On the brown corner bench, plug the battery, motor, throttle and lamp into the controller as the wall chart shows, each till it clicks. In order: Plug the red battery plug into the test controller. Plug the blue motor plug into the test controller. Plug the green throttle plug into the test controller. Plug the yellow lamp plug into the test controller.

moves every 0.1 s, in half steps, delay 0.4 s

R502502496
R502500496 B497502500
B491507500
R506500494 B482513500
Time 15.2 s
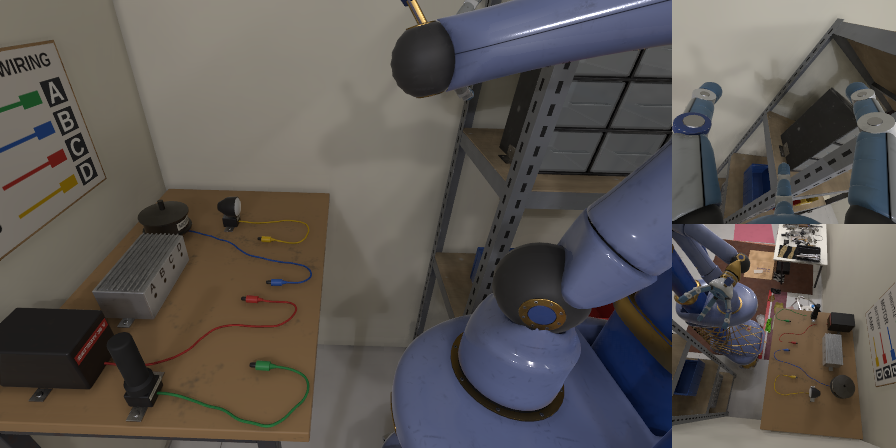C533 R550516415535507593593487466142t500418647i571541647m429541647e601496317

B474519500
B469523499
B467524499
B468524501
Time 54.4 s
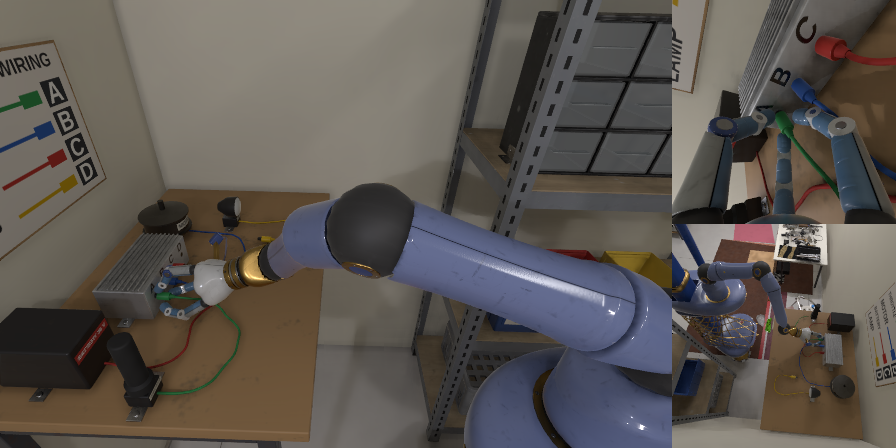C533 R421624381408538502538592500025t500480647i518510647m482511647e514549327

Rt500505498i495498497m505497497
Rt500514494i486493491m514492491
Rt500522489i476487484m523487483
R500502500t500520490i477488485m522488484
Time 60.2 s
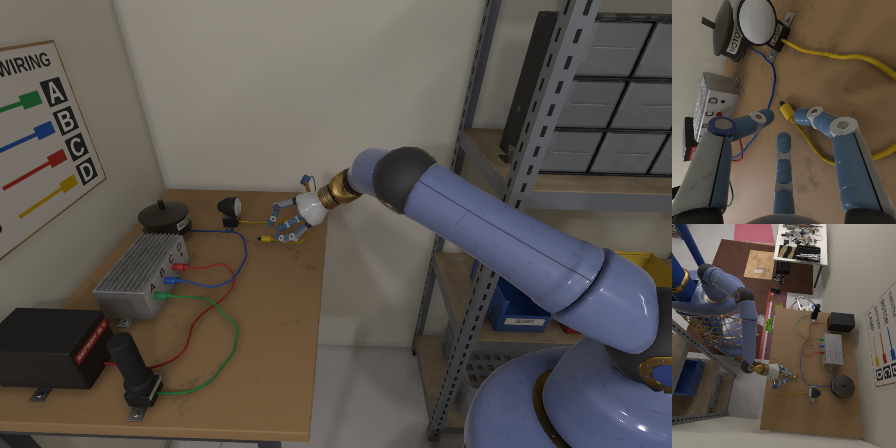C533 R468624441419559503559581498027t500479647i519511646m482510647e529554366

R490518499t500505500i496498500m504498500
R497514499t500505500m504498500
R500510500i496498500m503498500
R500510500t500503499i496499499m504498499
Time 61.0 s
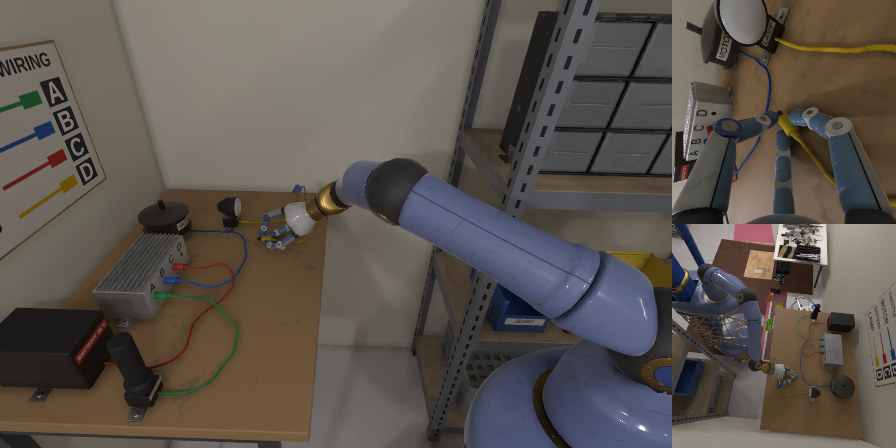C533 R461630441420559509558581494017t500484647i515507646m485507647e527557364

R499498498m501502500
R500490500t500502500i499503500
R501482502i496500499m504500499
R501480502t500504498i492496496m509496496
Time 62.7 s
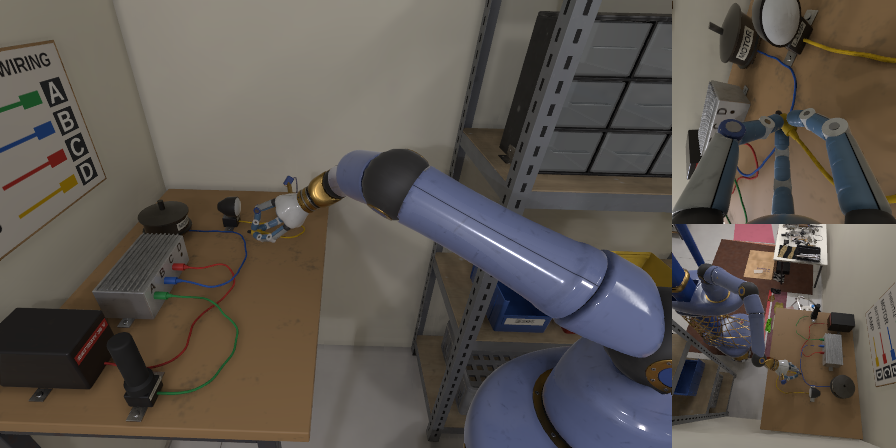C533 R457622436420559508558581494010t500490644i513505646m487505646e525552359

R428512450
R437516466500496500500
R453516480
R469514491
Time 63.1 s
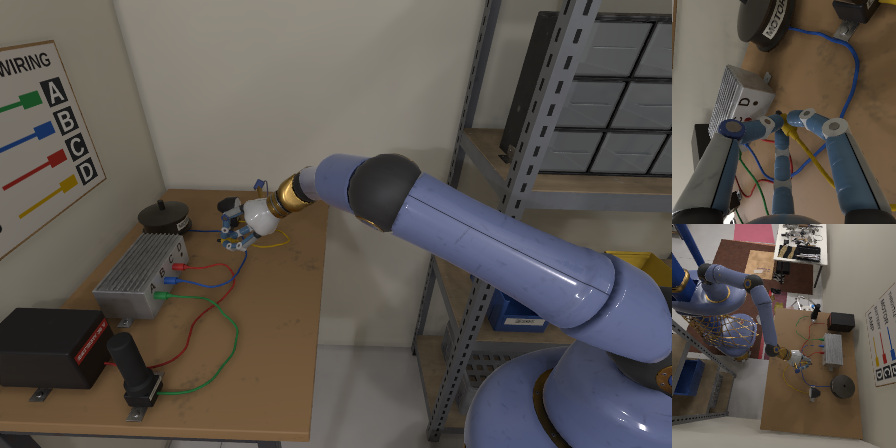C533 R440618420421561505560580496010t500491644i513505646m487505646e520550349

R482510497m514497494
R491508501500500500500
hold
R498500501
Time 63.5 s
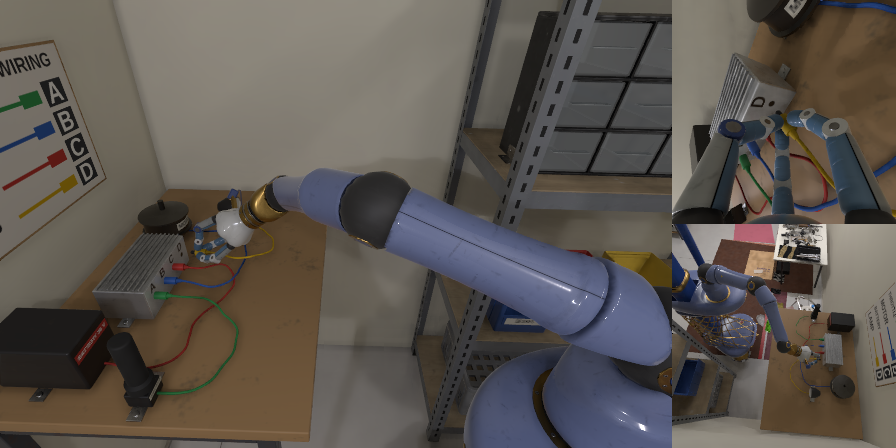C533 R428621414421561503561579498010t500491644i513505646m487505646e517554347

hold
R500502500
hold
hold
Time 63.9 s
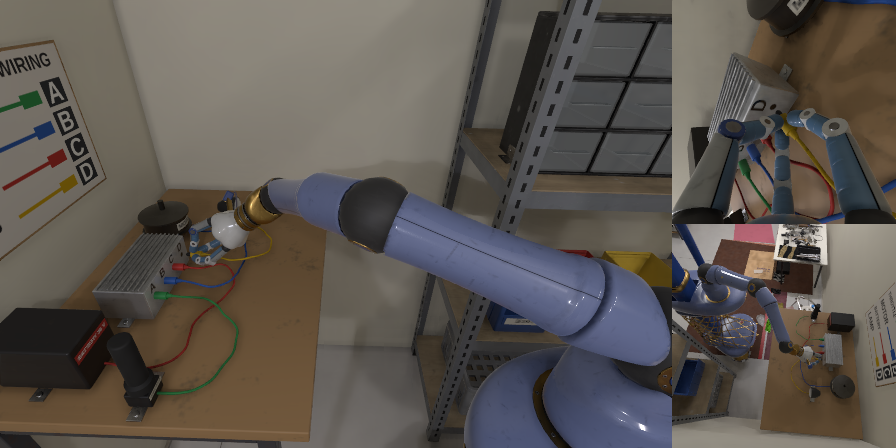C533 R426622414421561503561579498009t500491644i513505646m487505646e517557348

Rt500502499
R497502499m514498493
R495502499501498497500
R492504498501498495500
R490502499500498493500
R490502499
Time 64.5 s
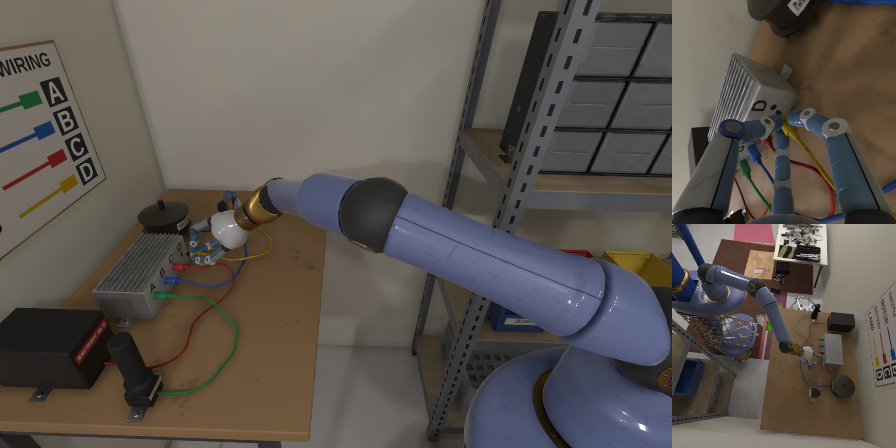C533 R426622414421561503561579498010t500491644i513505646m487505646e517557348

R489502502i486497493
R488502500
R488502500
R488502500
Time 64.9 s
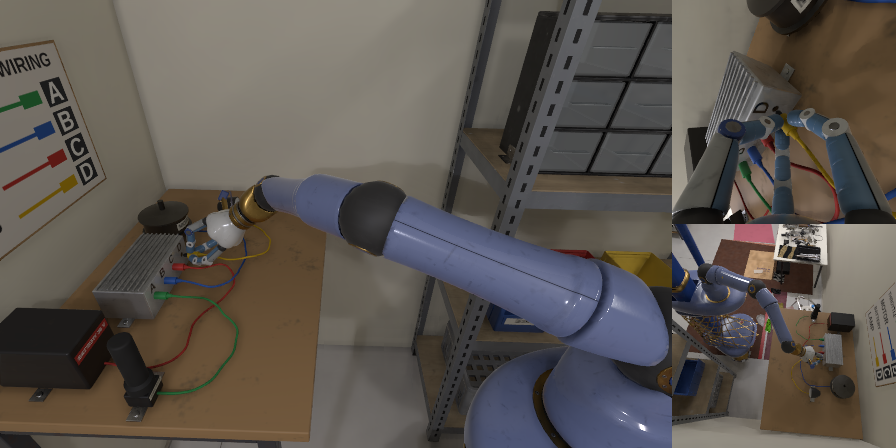C533 R424622413423564502564577499010t500491644i513505646m487505646e517559348

R486502499i486498494
Rt500501500
hold
hold
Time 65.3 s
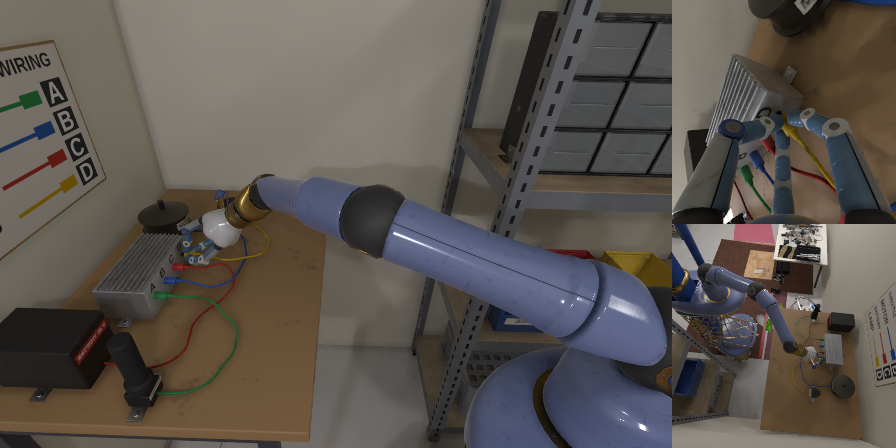C533 R422622414423564502564577499009t500491644i513505646m487505646e517561350

R497504499i489497495m511497495
R499504498499500503500i496499499m504499499
R500504500500500507500t500499500i501500500m499500500
R502504499499500514500t500498500i501501500m499501500
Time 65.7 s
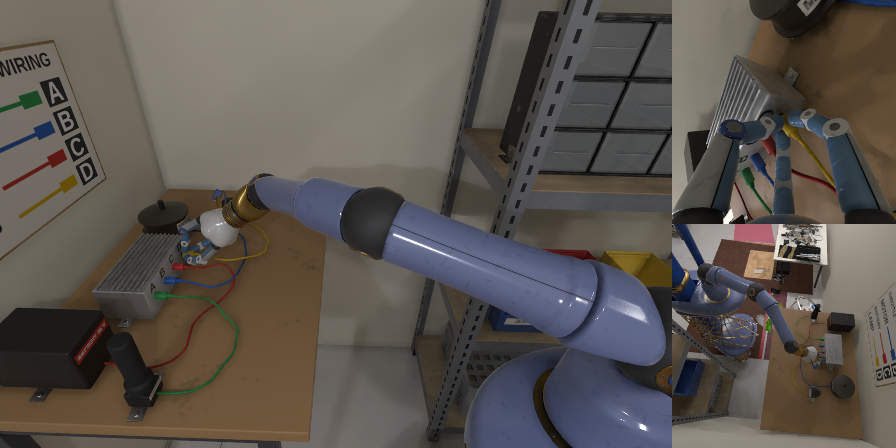C533 R421622414424564502564577499009t500492644i513506646m487506646e518562351

R504506500499500522500t500497500i501501499m499501499e500490493
R509510499500500528500t500497500i501501500m498501500
R509512499500500528500t500497500i503502500m497502500
R507512500501500525500
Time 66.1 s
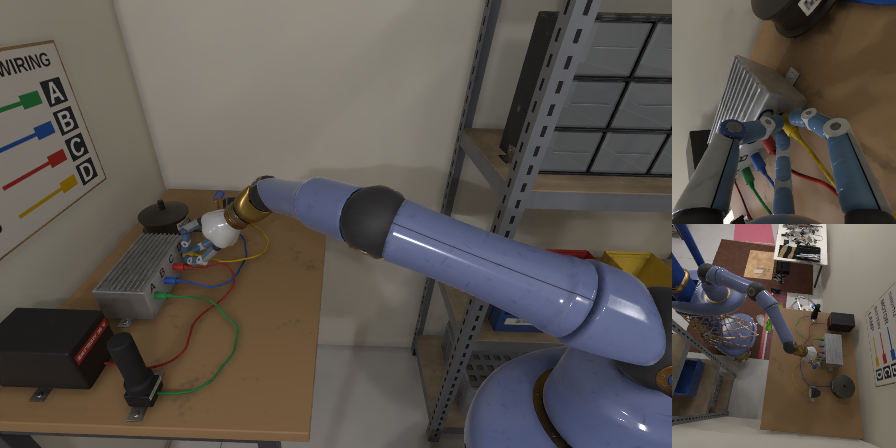C533 R421622414421562502562579499012t500491644i515507647m486507646e518561350

R505512501501500521500t500496501i501501500m498503500
R504512500500500516500t500497503i497500500m501502501
R502510499t500500502i495499500m503501501
hold
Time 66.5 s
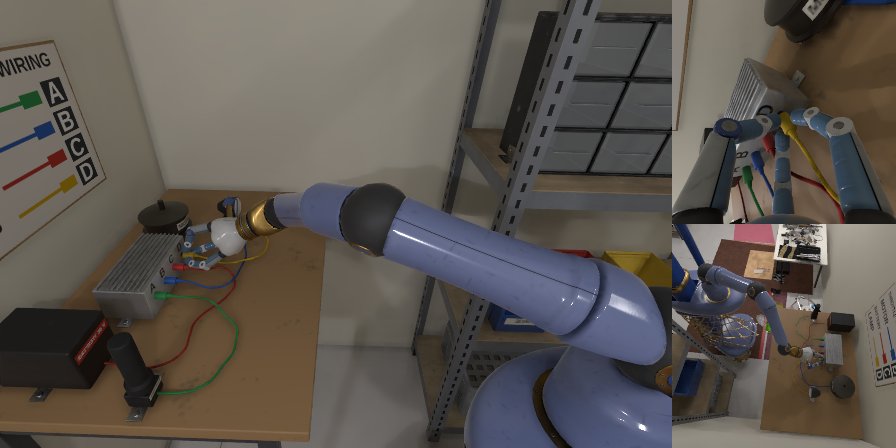C533 R422623413411546502546589499017t500487644i517508646m484507646e518560350

R500506500t500504500i496498500m504500500
Rt500499500i496497500m504499500
Rt500503499i496498498m504500499
Rt500511495i487493492m513494493
